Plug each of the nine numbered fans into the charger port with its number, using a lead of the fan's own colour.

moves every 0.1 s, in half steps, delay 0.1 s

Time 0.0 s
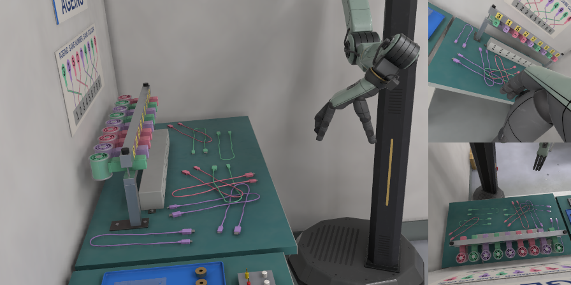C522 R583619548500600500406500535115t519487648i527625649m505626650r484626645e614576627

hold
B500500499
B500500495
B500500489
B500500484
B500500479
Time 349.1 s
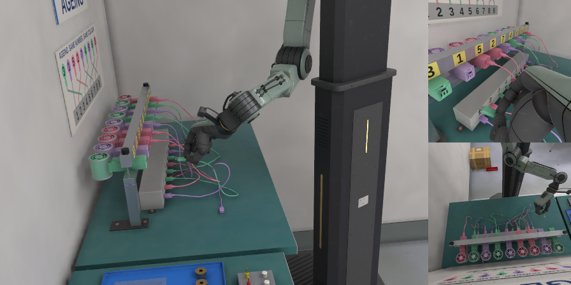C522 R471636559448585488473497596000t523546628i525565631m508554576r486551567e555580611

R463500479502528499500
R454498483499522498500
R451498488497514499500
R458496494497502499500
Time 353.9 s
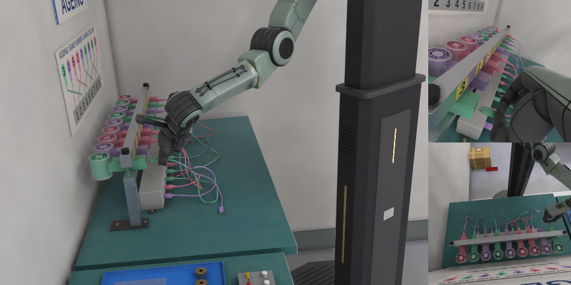C522 R455632553470595510499489599000t522546628i525565631m508553578r486551569e536559574

R491500499500500500500
R488498498
R488500498
R486500497500500500500
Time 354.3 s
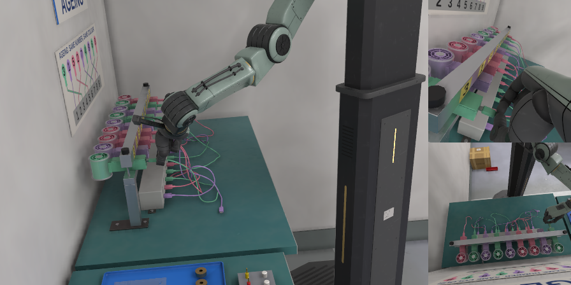C522 R453632553471595510499489599000t522546628i525565631m508554577r486551569e534557573

R483498496t501504498m500500499r500500499
R481498495t501505498i501494497
R478498494
Rt501506497i501493496m500500499r500500499
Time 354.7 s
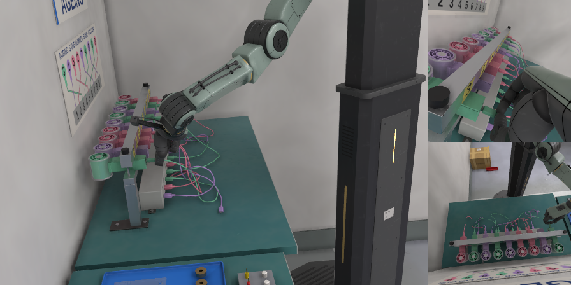C522 R452632553471595511499488599000t522546628i525565631m508554577r486551568e532554571

Rt501507497i501492496
R490500498i502492496
R497500499
R501500502
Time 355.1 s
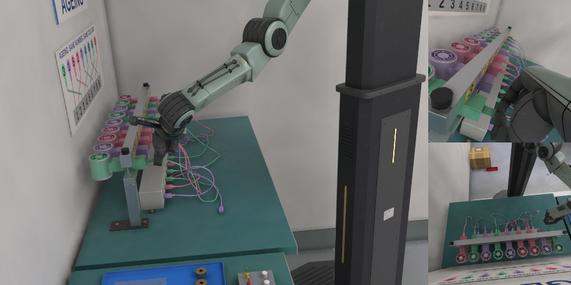C522 R451632553470595511499489599000t522547628i525566631m508554576r486551568e531553571

R501500502t501507496i501491495
hold
hold
Rt501505497i501494497
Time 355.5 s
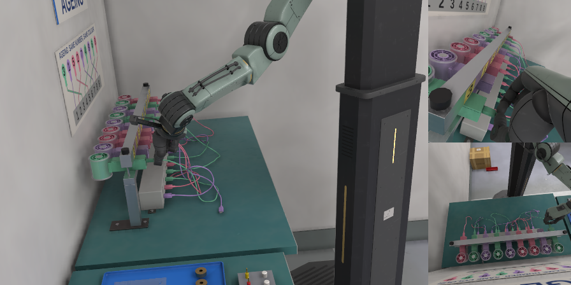C522 R451632553470595510499489599000t522547629i525565631m508554576r486551568e533555572

Rt501503498i501496498
Rm500500501r500500501
hold
R503500501
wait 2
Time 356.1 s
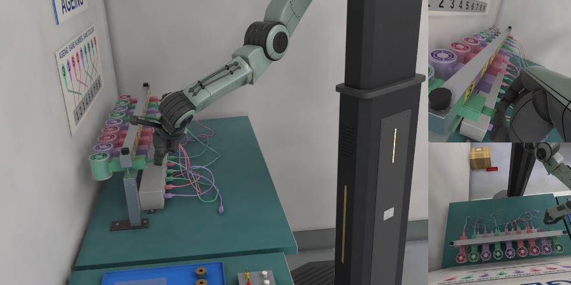C522 R452632553470595510499489599000t523546629i525565631m508554577r486551568e533555572

hold
Rt500501500i500499500
Rt500499500i500501500
hold
Rt500498500i500502500
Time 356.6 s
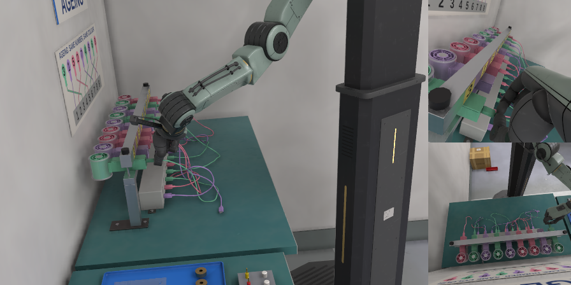C522 R452632553471595510499489599000t523546629i525565631m508554577r486551568e533555572

hold
Rt500496500i499505500m500499504r500499504
Rt500495500i499507500m500500507r500498507
Rm500500507r501497508
Rt500498500m499500507r500499506
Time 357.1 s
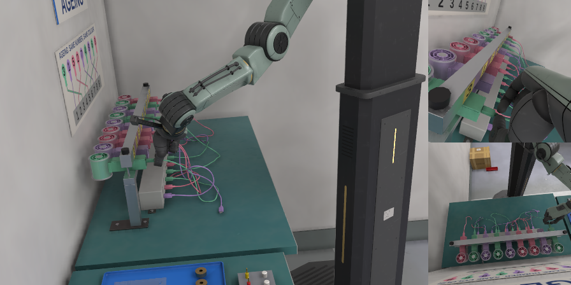C522 R452632553471595510499489599001t523542629i524570631m508553580r486550572e533555572

Rm499499506r500499504
Rr500500503
R500498500m500500502
R504492500m500500501
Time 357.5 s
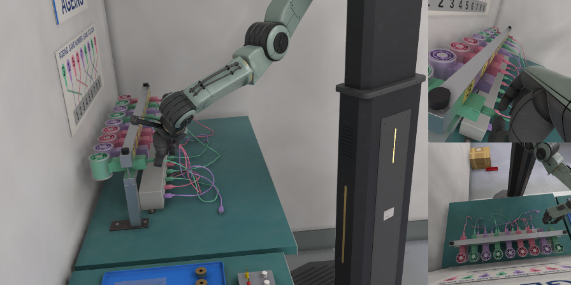C522 R452632553471595510499489599004t523540629i524573631m508553588r486548579e533555572

R509484501
R521478498500498500500
R535478496500492500500
R550490494500484500500
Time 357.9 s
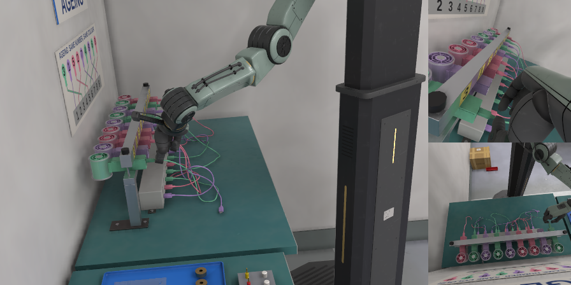C522 R454629553471595510499489599004t523540629i524573631m508552589r487549580e536559574

R559504490499476498500
R564518488498466496500
R566528487498456496500
R571540488497450497500
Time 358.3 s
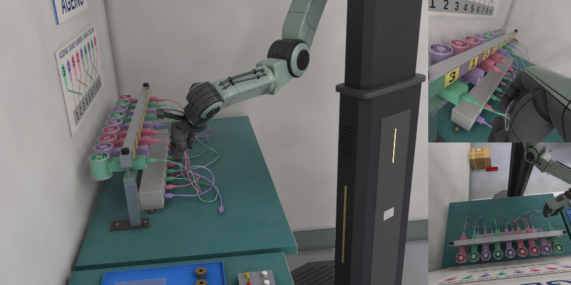C522 R466629551471596504481490598004t523540629i524573631m508552589r487549580e551572582

R576550485497446497500
R574558484497444497500
R567564485497442497500
R558568489496440495500
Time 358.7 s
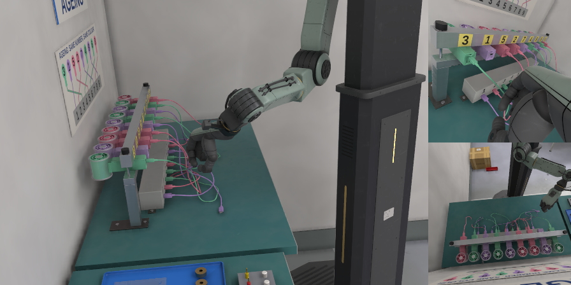C522 R482639547475596491444493582004t523540629i524573631m508552589r487549580e569583598

R548572495496440495500
R533570501496442495500
R520564507494444496500
R511558517494450496500
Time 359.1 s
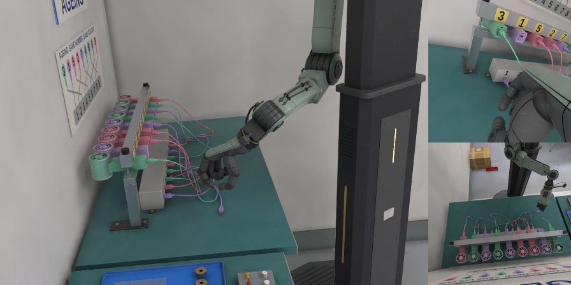C522 R493654545485597481413496550004t523540629i524573631m508552589r487549580e581587613

R505554528497458497500
R499544539497468499500
R496532547497476499500
R494520544497486499500
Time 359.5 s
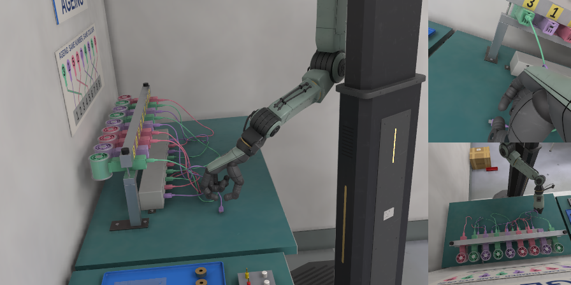C522 R495666551495597475402500519004t523540629i524573631m508552589r487549580e587588622

R494510533498494501500
R497504519
R499502507
hold
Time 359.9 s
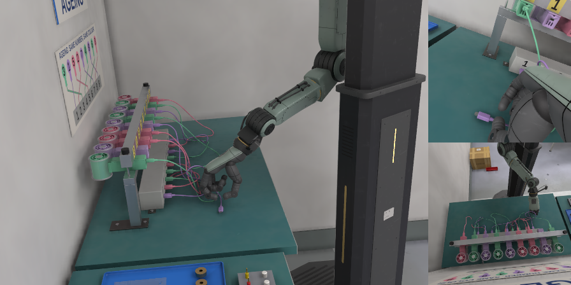C522 R494668558497596474401500512004t523540629i524573631m508552589r487549580e590587624

hold
R498514494500498500500
R496528491
R497528493500498500500
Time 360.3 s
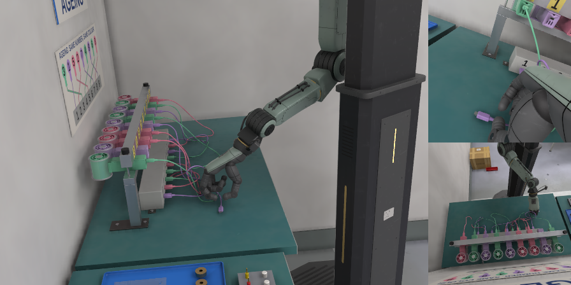C522 R494670557497596474401500512004t523540629i524573631m508552589r487549580e589587624

R498520496
R500516500
R501512502
hold
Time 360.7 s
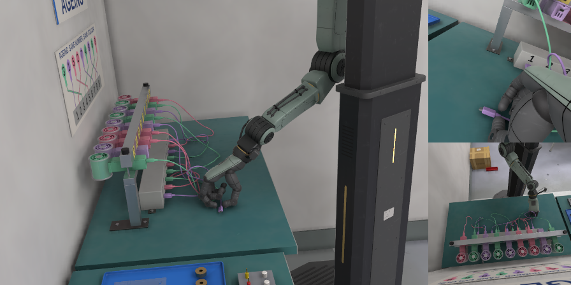C522 R493675556497596474401500511004t523540629i524573631m508552589r487549580e587588622

hold
R501504502t499501501i500498500
Rt499504500i500495500
R502504504
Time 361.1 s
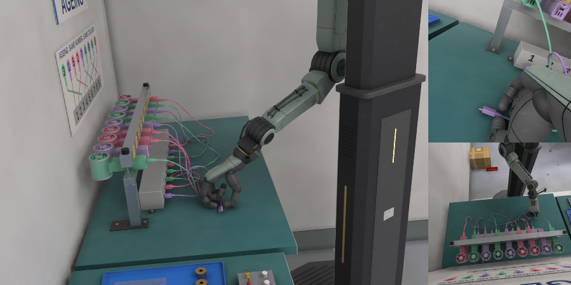C522 R493675556497596474401500511004t523540628i524573631m508552589r487549580e587588622

Ri500495500
Rt500503500i501495500
Ri501495500
Rt500503501i501495500
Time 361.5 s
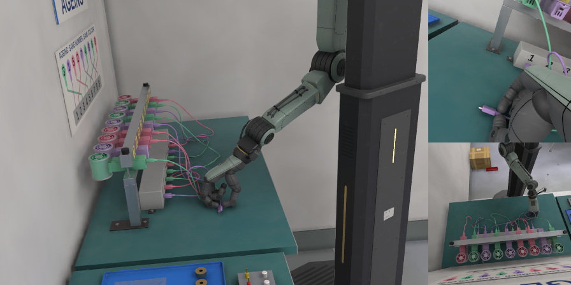C522 R493675556497596474401500511000t522544628i525567631m508552589r487549580e587588622

Rt500501500i500498499
R501498502t500504498i500495497m500500498r500500498
R500492500t501508496i501492495m500500496r500500496
R500484500t501507497
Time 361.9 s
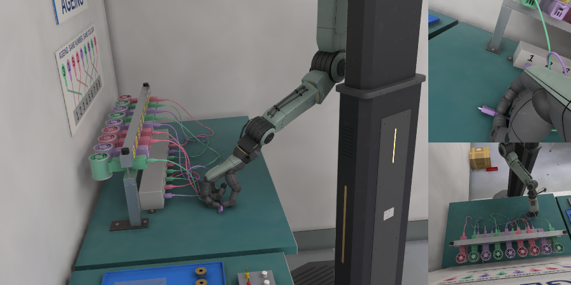C522 R493675557497596474401500511000t522545629i525565631m508552589r487549579e587588622

R502480499t501504498i501496498m500500496r500500496
R502480499t500503499m500500496r500500497
R500480500r500500497
Rm500500496r500501497
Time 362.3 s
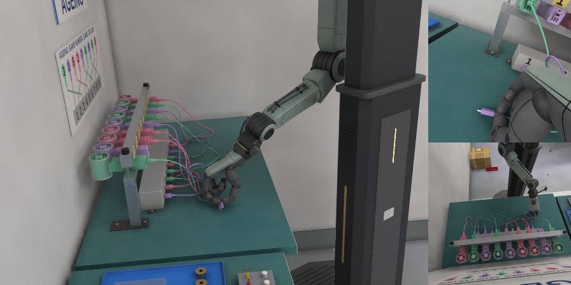C522 R494671557497596474401500511000t522545628i525564631m508553584r487549574e589588623

R498496501m500500496r500501497
hold
Rm500501498r500501498
R501500497
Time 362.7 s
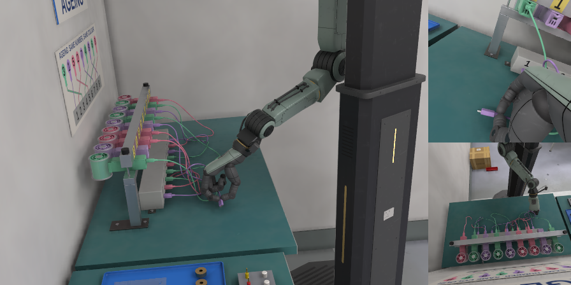C522 R493670557497596474401500511000t522545629i525564631m508553579r487550571e589588624

R507500486
R511500474
R514502461500498500500
R514506457500496500500
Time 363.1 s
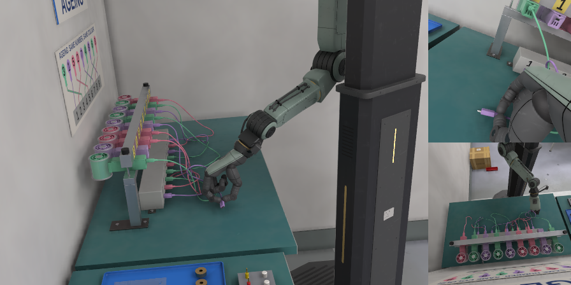C522 R495670554497596474401500511000t522545629i525564631m508554578r487550570e588588623

R509512470
R502518484499498498500
R500518494
R500514500
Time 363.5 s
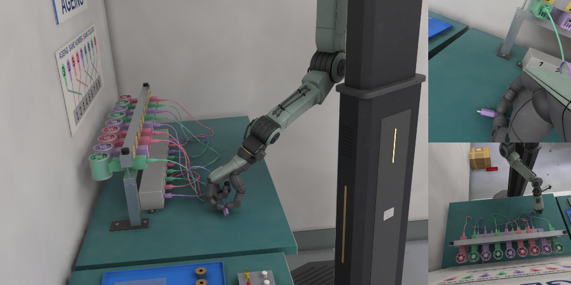C522 R497672547498596474400500509000t522545629i525564631m508554578r487550570e586587620

R501510502
R500506500
hold
hold
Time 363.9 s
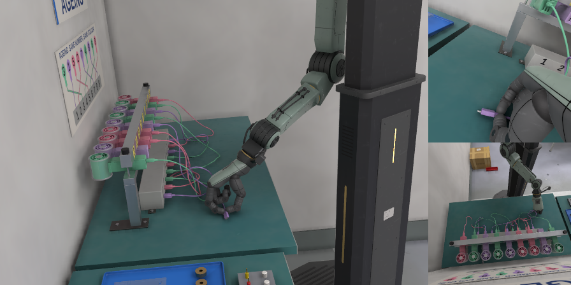C522 R497675547498596474400500509000t522545629i525564631m508554578r487550570e585587620

hold
Ri500497499m500500501
Rt500500499i499502499m500498504r500499504
Rt500496500i499507500m500499504r500498508
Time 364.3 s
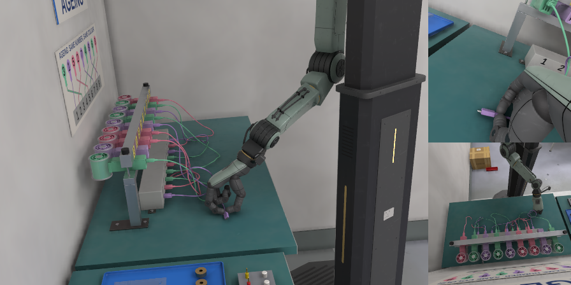C522 R497675547498596474400500509000t522545629i525564631m508554578r487550570e585587620

Rt500495500i499508499m500499509r500498510
hold
Rm500500506r500500503
Ri500501500
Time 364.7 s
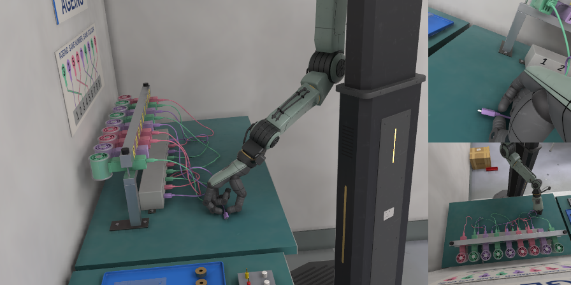C522 R497675547498596474400500509002t522541628i524572630m508552587r487548579e585587620

Rm500501502
R500496500
R500488500
R501478502
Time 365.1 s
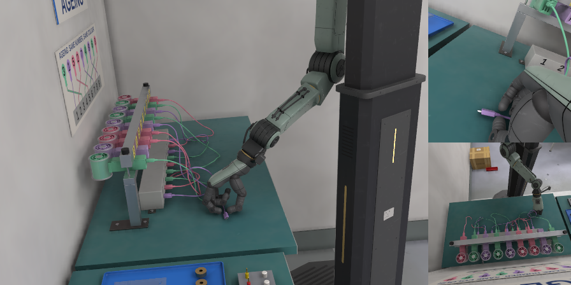C522 R497674547498596473400500509004t522540628i524573630m508553590r487548580e585587620

R501470502
R500476500
R500488500
hold
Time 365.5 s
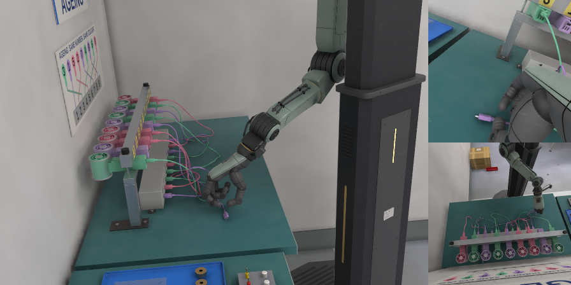C522 R497669547498596473400500509004t522540628i524573630m508553590r487548580e586588621

hold
hold
hold
R499506498500488500500
R497512497500474500500
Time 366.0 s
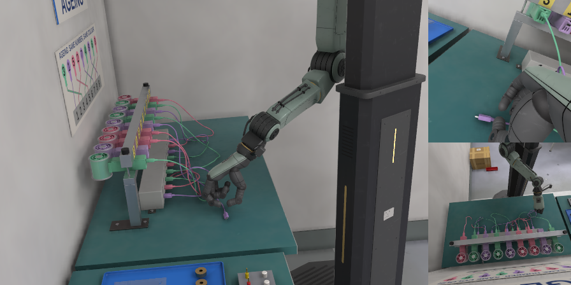C522 R497669547498596474400500508004t522540628i524573630m508553590r487548580e586588621

R497514499500470500500
R496512500499474503500
R497514499499484503500
R500516500
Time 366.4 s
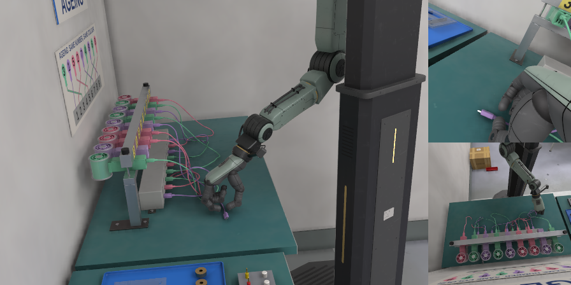C522 R496672547503596474401500487004t522540628i524573630m508553590r487548580e586588621

R501514502
R501512502
R500506500
hold
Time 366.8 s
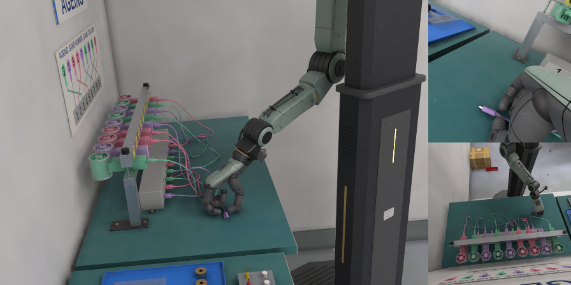C522 R496675547503596474401499487004t522540628i524573630m508553590r487548580e585587621

hold
Rt500501500i500499500
Rt500505500i500496500
hold
Ri500496500
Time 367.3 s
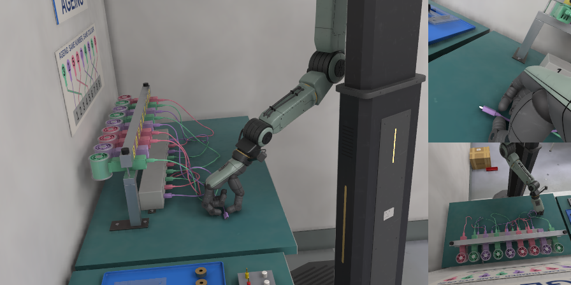C522 R496675547503596474401499487002t522541628i524572630m508553590r487548580e585587620

Rt500503500i500495500
hold
Rt500503500i500495500
Rt500500499i500499499
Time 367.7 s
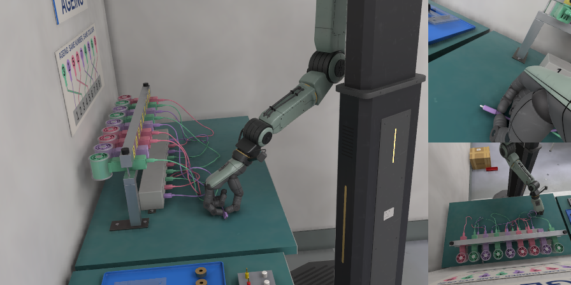C522 R496675547503596474401499487000t522545629i525567631m508553590r487548580e585587620

Rt501504498i501496498m500500497r500500498
Rt501508496i501492496m500499496r500500496
Ri502492496
R500494500m500500496r500500496
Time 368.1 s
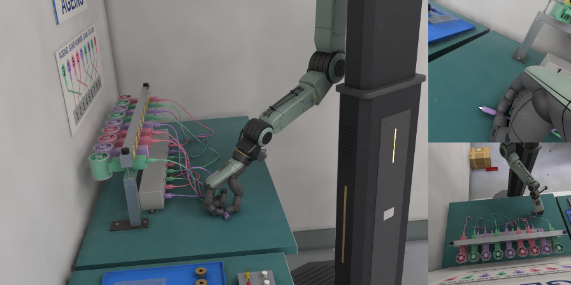C522 R496675547503596474401499487000t522546628i525565630m508553587r487548578e585587620

R500486500m500500496r500500497
R500482500m500500496r500500497
R500482500t501508496m500500496r500501497
R500482500m500500496r500501497
